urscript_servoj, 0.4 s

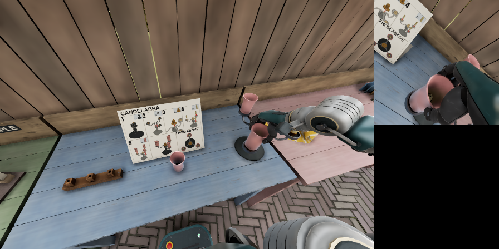R joints 90 114 -84 135 -99 58 -160, 354 -372 275, 3 -2 -100, 100 7 3, 54, tips 15 13 124, 21 82 125, 4 83 125, -12 76 121, -28 78 109. Torso joints 761. Base. Camera 128 -26 662, 66 -16 -74, -25 -97 0
servoj([1.5760, 1.9883, -1.4674, 2.3580, -1.7351, 1.0149, -2.7899])
rq_move(111)
set_thumb([0.015, 0.013, 0.124])
set_index([0.021, 0.082, 0.125])
set_middle([0.004, 0.083, 0.125])
set_ring([-0.012, 0.076, 0.121])
set_little([-0.028, 0.078, 0.109])
set_torso([0.761])
set_base([0.000, 0.000, 0.0000])

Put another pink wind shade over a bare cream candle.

servoj([1.5607, 1.9956, -1.4985, 2.3636, -1.7689, 0.9742, -2.7822])
rq_move(151)
set_thumb([0.016, 0.036, 0.121])
set_index([0.020, 0.067, 0.123])
set_middle([0.004, 0.074, 0.124])
set_ring([-0.012, 0.073, 0.120])
